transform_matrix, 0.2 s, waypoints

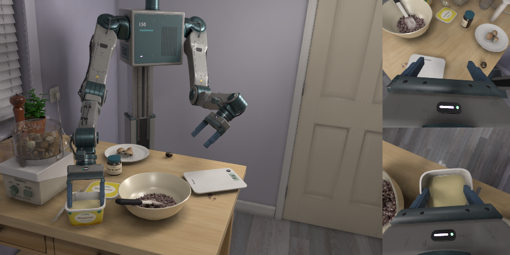R 810 -536 60, 48 -15 -87, -29 -96 0, 86. L 679 -44 159, -6 -74 -67, -100 8 0, 110. Camera 1822 -745 691, -82 47 -34, 48 88 5
right matrix: 0.830 -0.289 0.477 0.810 -0.249 -0.957 -0.147 -0.536 0.499 0.003 -0.867 0.060; gripper: 0.086
left matrix: -0.055 -0.997 -0.060 0.679 -0.671 0.082 -0.737 -0.044 0.740 0.000 -0.673 0.159; gripper: 0.110

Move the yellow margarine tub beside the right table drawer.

right matrix: 0.830 -0.289 0.476 0.807 -0.248 -0.957 -0.148 -0.535 0.499 0.005 -0.867 0.076; gripper: 0.091
left matrix: -0.055 -0.997 -0.060 0.678 -0.671 0.082 -0.737 -0.044 0.740 0.000 -0.673 0.159
